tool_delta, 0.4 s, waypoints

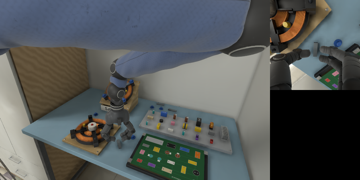R -74 549 577, 0 100 -1, 95 0 30, 25, tips 0 -25 159, 15 23 160, -15 23 160. Base. Camera 583, 1 44 90, 100 -1 0

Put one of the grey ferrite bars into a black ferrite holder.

R501498500500500500500t500500500i500500501m500500500 B500500500
